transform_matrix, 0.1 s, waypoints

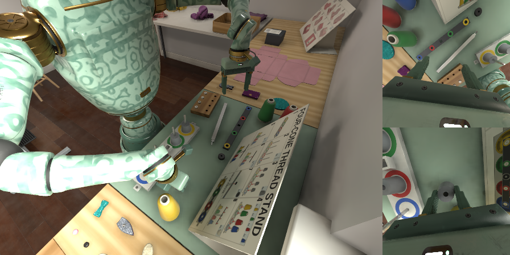R 466 -206 48, 0 25 -97, 100 1 0, 39. L 479 180 187, 9 -10 -99, -72 -69 1, 80. Base. Camera 668 -369 604, -41 52 -75, 83 56 -6
right matrix: -0.014 1.000 -0.004 0.466 0.967 0.014 0.254 -0.206 0.254 0.000 -0.967 0.048; gripper: 0.039
left matrix: 0.688 -0.721 0.087 0.479 -0.713 -0.693 -0.104 0.180 0.135 0.009 -0.991 0.187; gripper: 0.080
base: 0.000 0.000 0.000

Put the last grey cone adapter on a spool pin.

right matrix: -0.096 0.995 -0.023 0.435 0.962 0.098 0.254 -0.215 0.255 0.002 -0.967 0.106; gripper: 0.029
left matrix: 0.779 -0.624 0.059 0.542 -0.623 -0.781 -0.045 0.229 0.074 -0.001 -0.997 0.179
